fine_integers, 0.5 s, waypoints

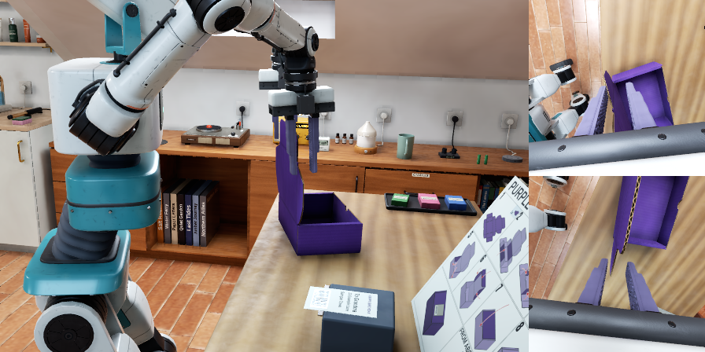R 442 -138 1056, 8 1 -100, 100 3 8, 32. L 458 142 1072, 4 -1 -100, 98 -18 4, 32. Base. Camera 177 -1194 1350, 16 95 -28, 99 -16 2
44151,-13756,105641,21565,22137,884,3200,45784,14182,107177,23906,19910,431,3241,0,0,0

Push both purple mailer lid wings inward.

43983,-13744,102536,21952,21765,737,3200,44155,14210,102433,21946,21775,802,3241,-1,-3,-2
